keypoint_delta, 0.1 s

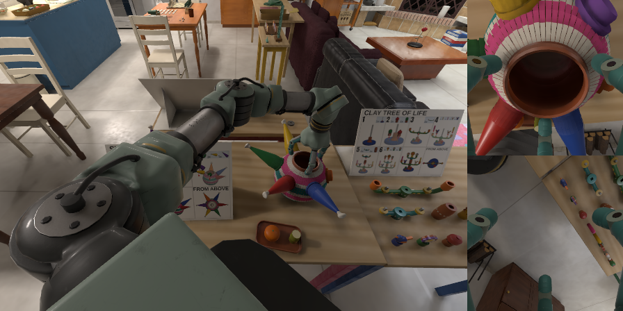R 534 257 194, 0 100 -1, 92 1 39, 110, tips 0 -63 147, 55 31 147, -54 31 147. L 264 543 484, 0 100 0, 94 0 35, 102, tips 0 61 146, 50 -29 146, -50 -29 146. Base. Head 43 47. Camera 721, 0 73 68, 100 0 0

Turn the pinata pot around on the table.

R500500500496500498504500501t500499500i500500500m500500500 L500504500492500497509500503t500496500i495503500m505503500 B500500500
